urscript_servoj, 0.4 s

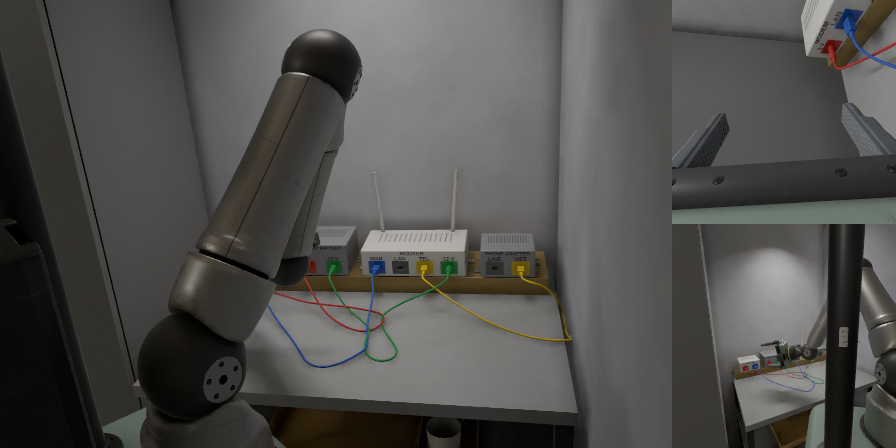R joints -10 39 36 133 139 55 -109, 341 461 183, 15 97 -18, 16 -20 -97, 110. Torso joints 514. Base. Camera -162 -590 621, 54 77 -34, 80 -60 -10
servoj([-0.1731, 0.6877, 0.6346, 2.3192, 2.4186, 0.9600, -1.8953])
rq_move(0)
set_torso([0.514])
set_base([0.000, 0.000, 0.0000])

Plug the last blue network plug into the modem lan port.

halt
